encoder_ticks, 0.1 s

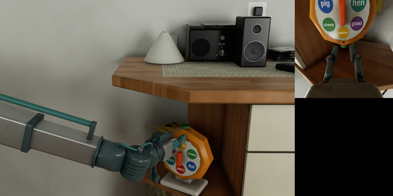R joints 0 72 143 143 -84 60 71, 876 189 214, 52 85 -7, -86 52 0, 33. Torso joints 478. Camera 810 -688 616, -3 96 -29, 100 3 -1
2053,2866,143,143,1090,2725,2859,33,478

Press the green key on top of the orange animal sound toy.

2032,2924,141,141,989,2688,2966,33,478
